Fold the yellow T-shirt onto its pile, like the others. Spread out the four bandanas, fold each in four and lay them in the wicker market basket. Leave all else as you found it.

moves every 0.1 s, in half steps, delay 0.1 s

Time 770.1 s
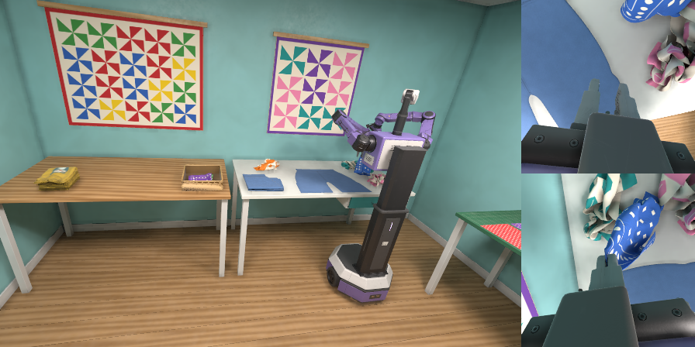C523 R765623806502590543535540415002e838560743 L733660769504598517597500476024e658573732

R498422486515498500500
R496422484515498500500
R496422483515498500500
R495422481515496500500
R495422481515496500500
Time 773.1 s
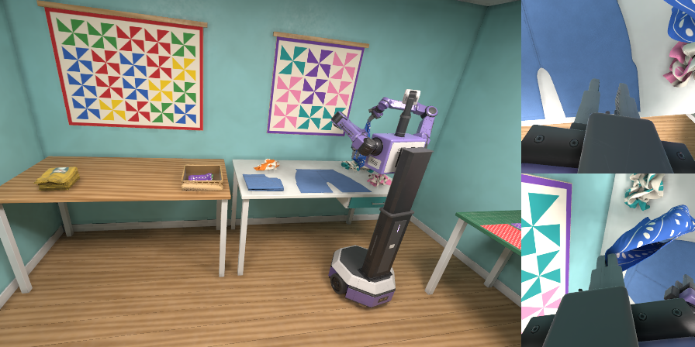C523 R739584787486576563552560439002e829552738 L715660754501598518600500496024e650573702

R500500498 L500500498 B475498572
R498500499500498500500 B473498577
B472498580
B471498582
B471497585
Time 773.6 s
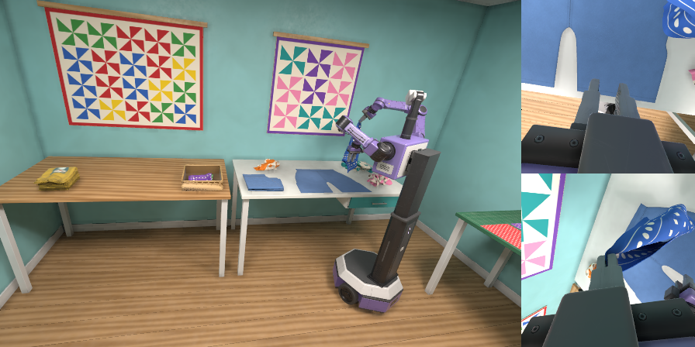C523 R712584767470576557566560454002e812552744 L698661729496598517598500522024e648573662

B470497587
B469497588
B469497587
B469497588
B469497587
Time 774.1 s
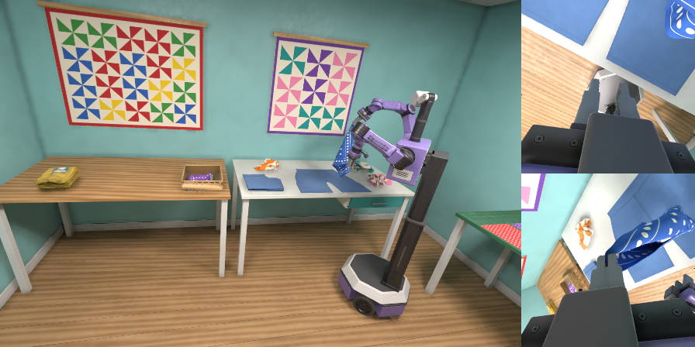C523 R688584736454576545577560477002e790552745 L686661695491598515586500551024e660573616

B470497585
B471497583
B472497580
B472498577
B474498574
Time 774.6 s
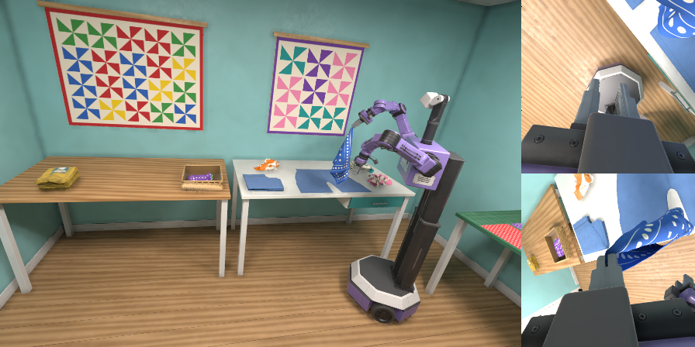C523 R675584695441576527580560504002e767552737 L687660656487598512564500577024e691573570

B475498570
B477498567
R500500502 B479498560
B481498555
B483498548
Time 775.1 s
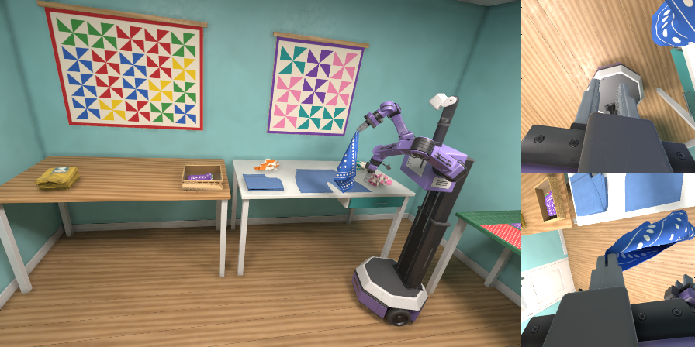C523 R674584668437576513577560522002e755552730 L694660632484598508546500589024e713573551

B485499542
L500500502 B488499535
R499500502 B490499529
L499500502 B493499522
R499500502 B496499515
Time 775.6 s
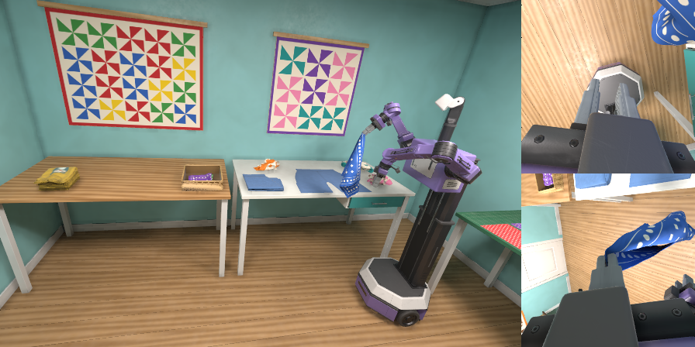C523 R677584649436576504573560533002e748552722 L702660617483598506532500595024e734573539

R499500504 L499500502 B498499508
hold
hold
hold
hold
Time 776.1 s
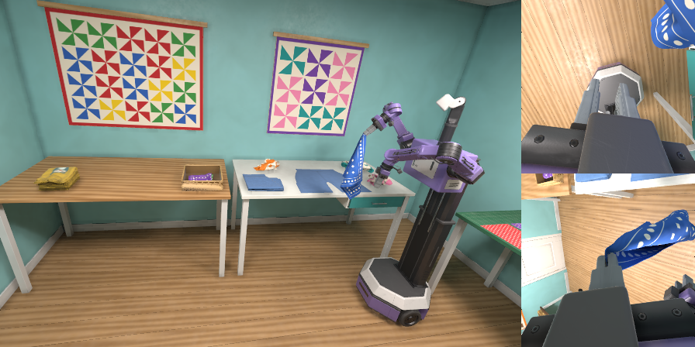C523 R678584648436576502572560534002e748552722 L703660616483598505530500595024e736573539

B500500500
hold
B501500500
B504500500
B509500501
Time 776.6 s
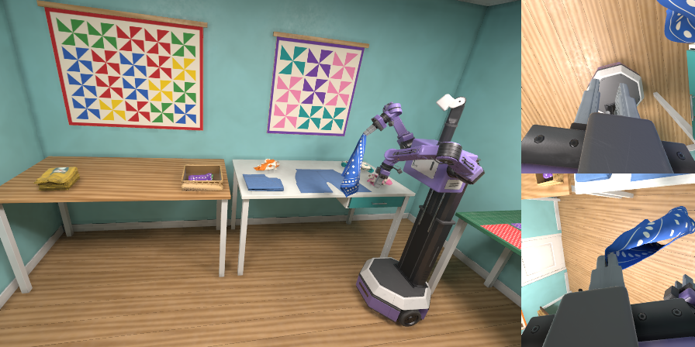C523 R678584648435576502572560534002e747552722 L703660615483598505530500595024e736573539

B513500502
B517500504
B521500506
B525500507
B529500507
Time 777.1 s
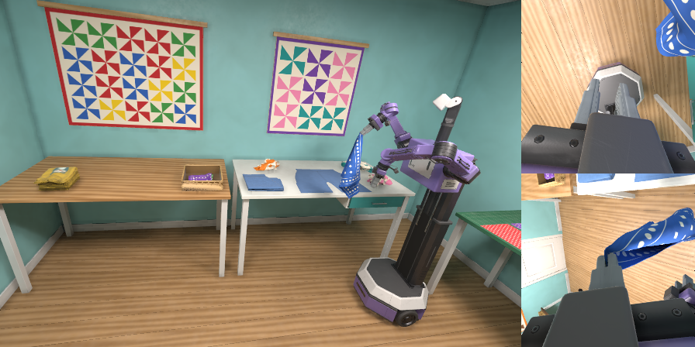C523 R669584647435576503572560534002e738552721 L695660615483598505530500595024e726573538

B533501508
B537501509
B541501508
B545501507
B548501507
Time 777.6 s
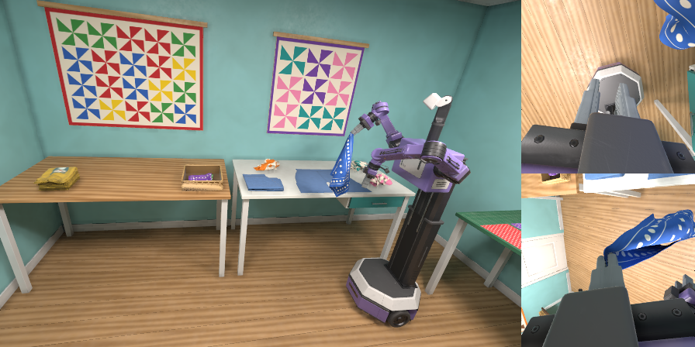C523 R653584643435576502572560535002e722552718 L679660611483598505529500596024e712573535

B551501507
B554501506
B557501507
B560501506
B563501506
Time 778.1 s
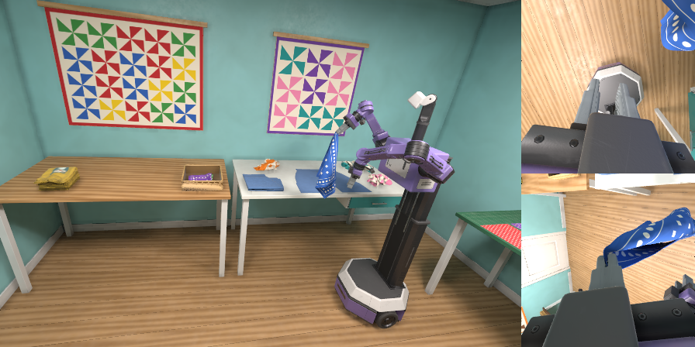C523 R626584637435576500571560537002e693552713 L653660605483598505527500596024e687573530

B566501505
B568501505
B570501505
B572501505
B573501505
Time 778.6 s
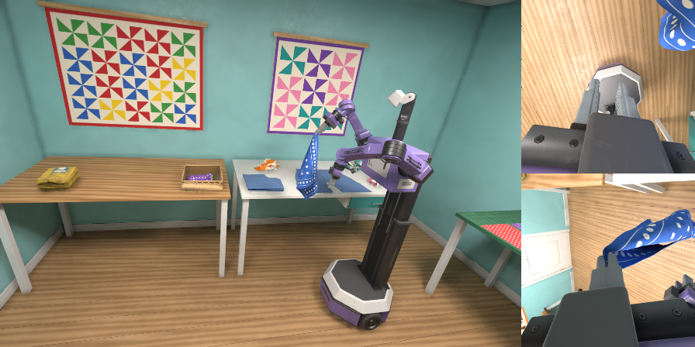C523 R588584627435576499570560538002e650552704 L616660596483598504525500597024e649573521

B575501505
B577501506
B578501506
B578501506
B579501505
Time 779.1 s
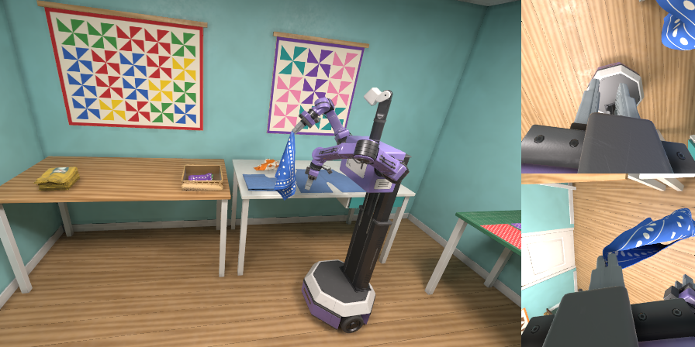C523 R549584616436576497569560540002e609552695 L577660586483598504522500598024e612573511

B580501505
B580501506
B580501506
B580501506
B580501506
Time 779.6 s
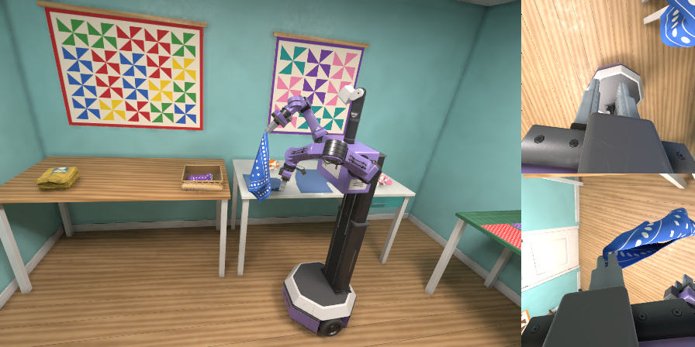C523 R509584604436576496568560542002e566552684 L537660575483598504520500598024e574573501

B579501506
B578500505
B577500505
B576501507
B574501508
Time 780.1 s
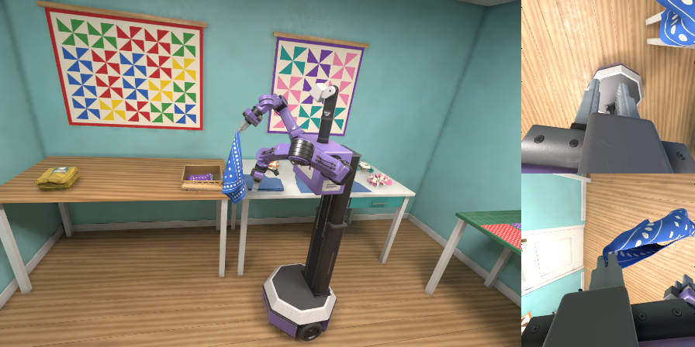C523 R473584593436576494568560543002e533552675 L502660564483598503518500598024e544573492

B572500506
B571500504
B569500506
B566501507
B563501506
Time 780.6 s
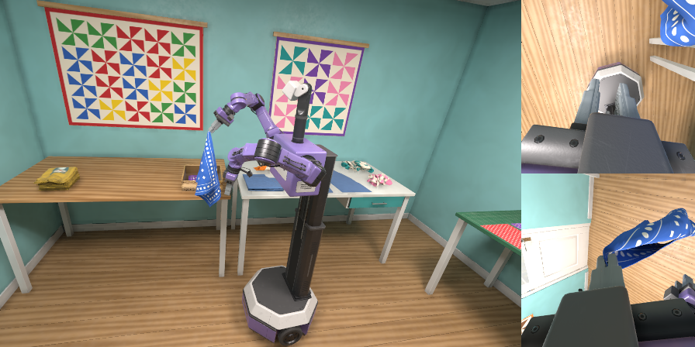C523 R437584580436576493566560545002e495552664 L467660552483598503516500599024e510573481

B561500505
B558500503
B555500505
B552500506
B549500504
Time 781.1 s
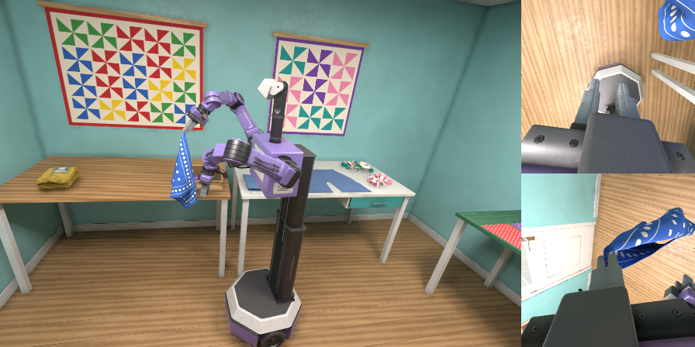C523 R407584568436576492566560546002e464552654 L438660541483598503514500599024e482573471

B545500504
B542500504
B538500504
B534500504
B530500503
